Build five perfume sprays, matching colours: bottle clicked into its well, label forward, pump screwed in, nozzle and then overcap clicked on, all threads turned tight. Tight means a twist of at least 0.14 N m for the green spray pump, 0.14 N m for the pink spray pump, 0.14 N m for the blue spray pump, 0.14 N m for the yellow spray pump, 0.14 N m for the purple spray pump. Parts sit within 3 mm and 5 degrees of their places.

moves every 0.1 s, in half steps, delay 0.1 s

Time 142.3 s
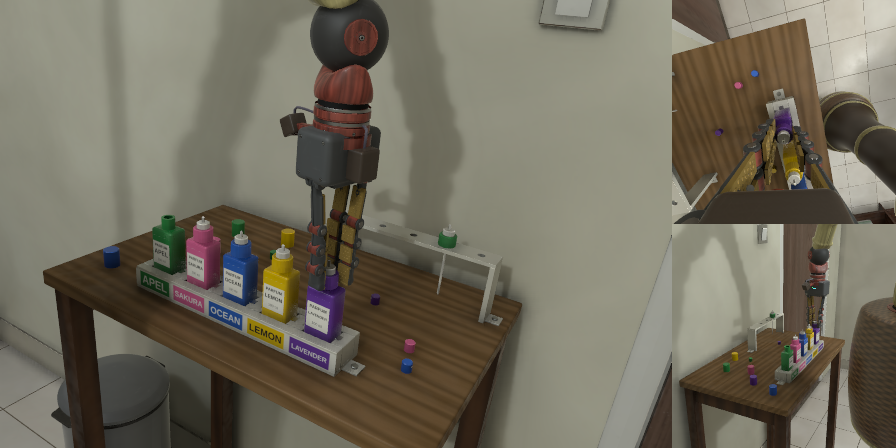C522 R505576399500600501425501433025e450419383

R496498500500612500500
R496498500500612500500
R496498500500614500500
R498498499499614502500
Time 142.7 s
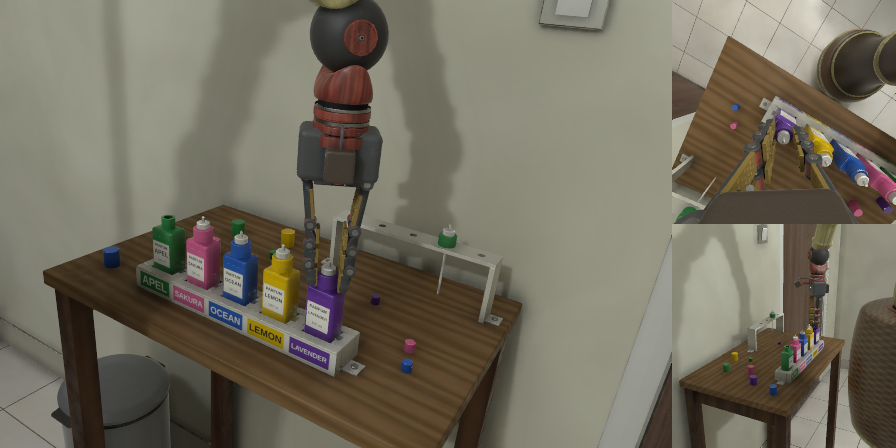C522 R505576399501600501400500508025e450419383

R498498499499610502500
R496498499500594500500
R496498499500574500500
R496498499500544500500
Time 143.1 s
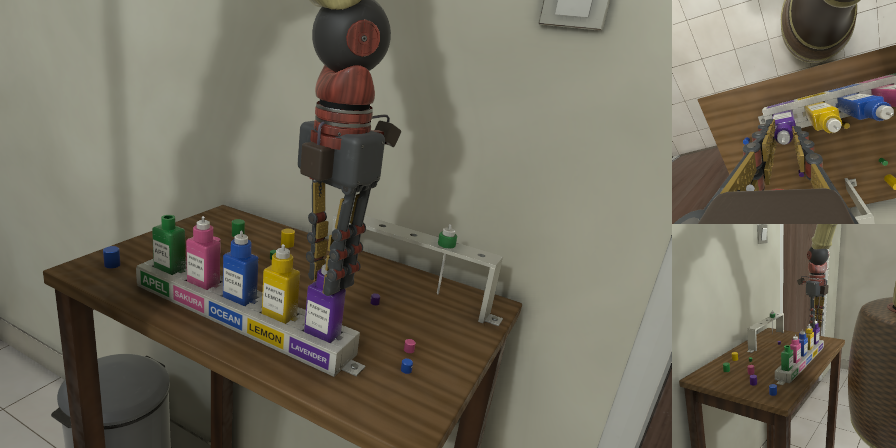C522 R506576400500600500433500574025e450419383

Re510500508
hold
hold
R496496500500502500514
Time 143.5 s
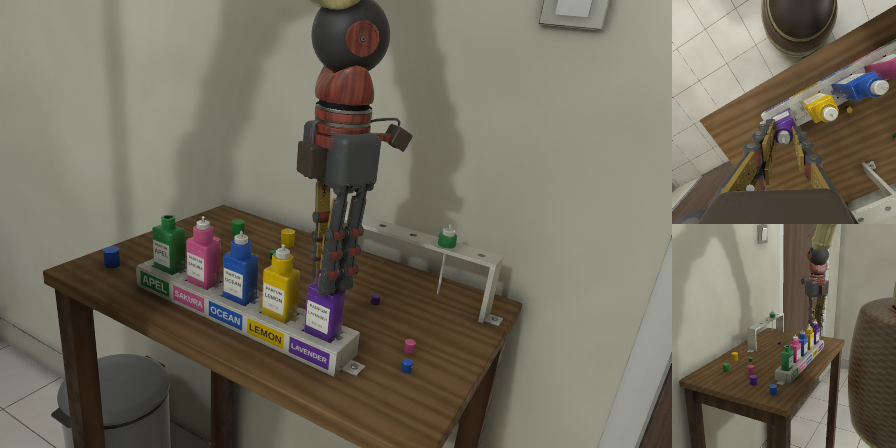C522 R506576400500600500447500585025e451419383

hold
hold
hold
hold
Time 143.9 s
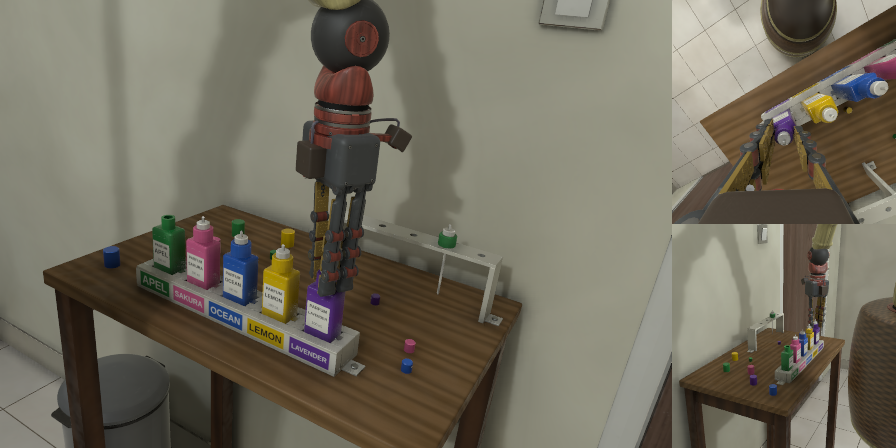C522 R505576399500600500448500585034e451419383

hold
R498494499
R498480499
R500466500
R504464506500492500500
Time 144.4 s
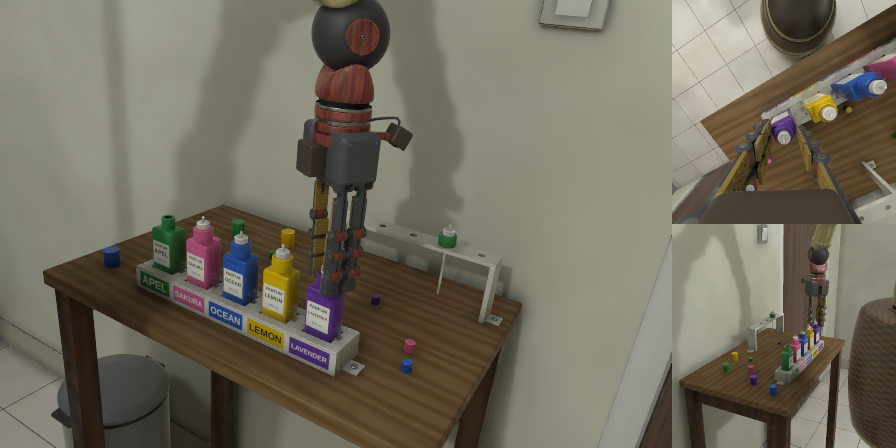C522 R505575399500600500448500586039e450418383

R513474516500478500500
R537480536500450500500
R560482556498424499500
R575482571501406498500
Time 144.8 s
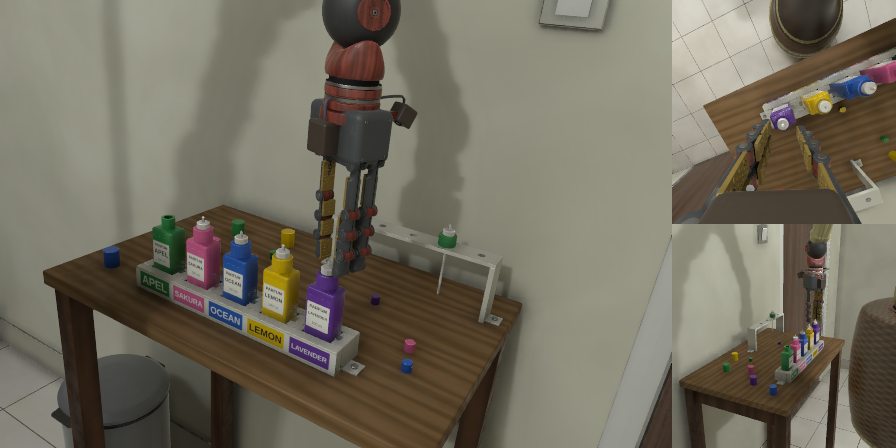C522 R509569403500600500434500575039e450417384

R580482575501396498500
R580482575501392498500
R580482575501392498500
R579484577500392500500
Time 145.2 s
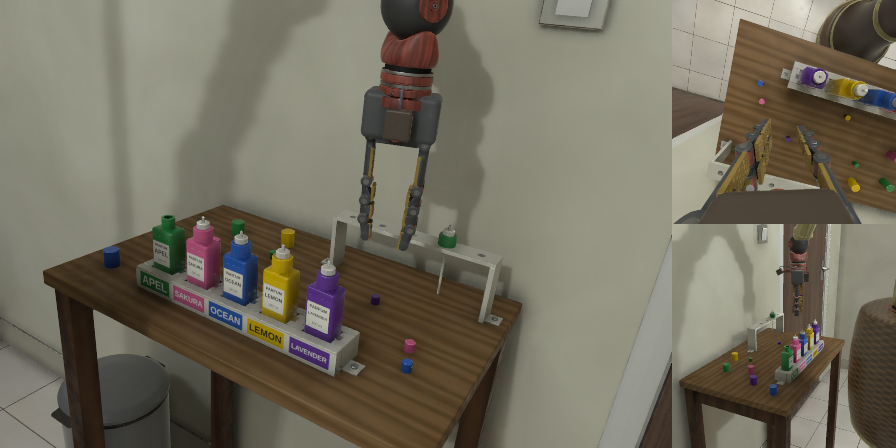C522 R526566418500600500401500512039e455424392

R579486577501394498500
R578492574503396499500
R572498567503402499500
R552508548501428498500
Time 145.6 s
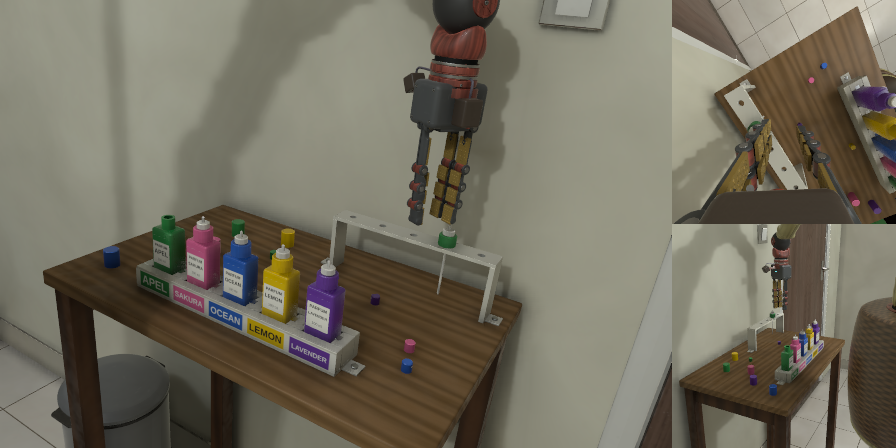C522 R544564434500600500420499440039e463437399

R529514531501456498500
R508508512501480498500
R499498502
hold
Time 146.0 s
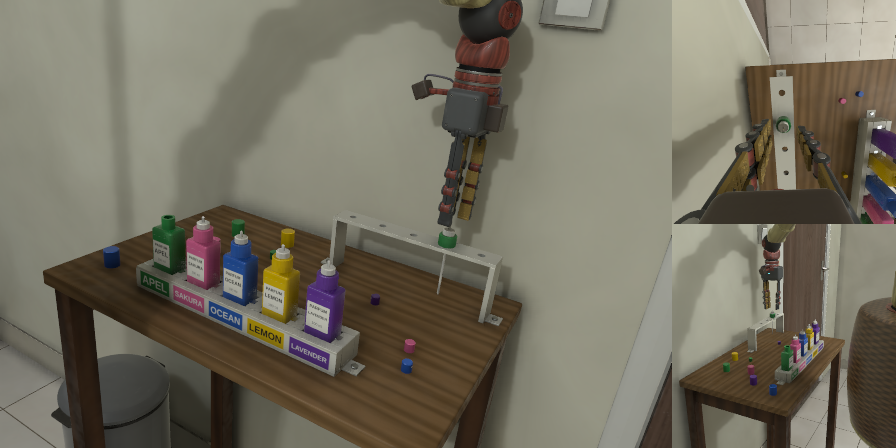C522 R552567441499600499448499415039e467448403

hold
R498516499
R498534499
R496544500
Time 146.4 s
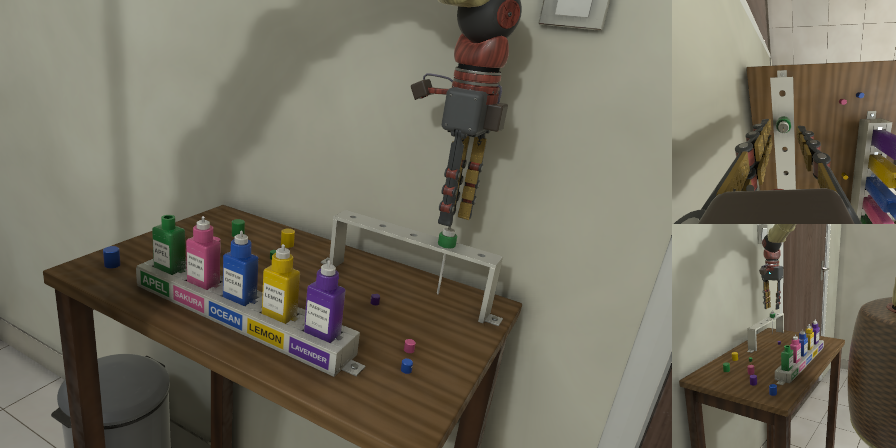C522 R552567441500600500448500415039e467448403

R497538501501500498476
R496524500
R496506499
hold
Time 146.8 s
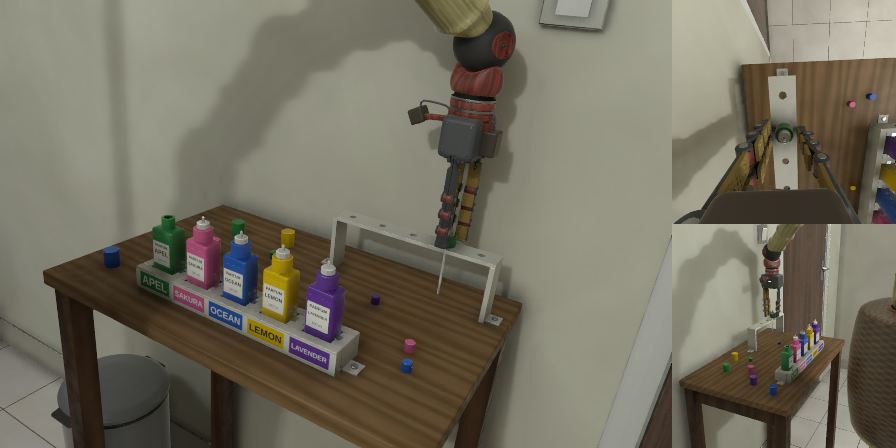C522 R552576441500600500448500415038e469454404

hold
hold
hold
hold
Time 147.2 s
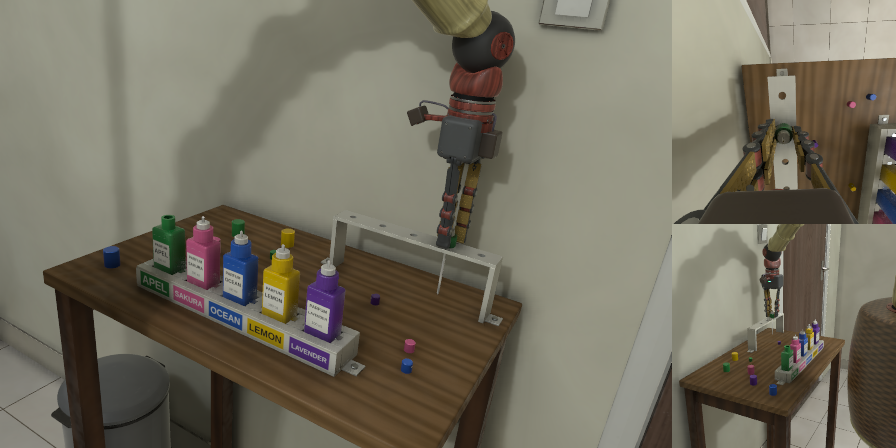C522 R552576441500600500448500415025e468454404

hold
R496476500
R496450500
R497408501
